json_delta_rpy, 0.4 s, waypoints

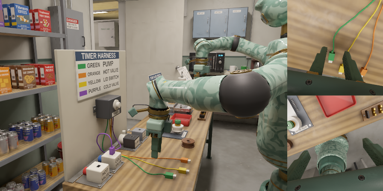R 453 -141 1009, 0 0 -100, 0 -100 0, 110. L 432 403 868, 4 0 -100, 23 -97 1, 34. Camera 127 991 1192, 51 -84 -20, -86 -52 0

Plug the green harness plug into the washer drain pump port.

{"right": {"position": {"x": 0.2, "y": -0.1, "z": -0.2}, "rotation": {"roll": 0.0, "pitch": 0.0, "yaw": 0.1}}, "left": {"position": {"x": -40.5, "y": -9.5, "z": -26.7}, "rotation": {"roll": -6.4, "pitch": 29.0, "yaw": -0.5}}}
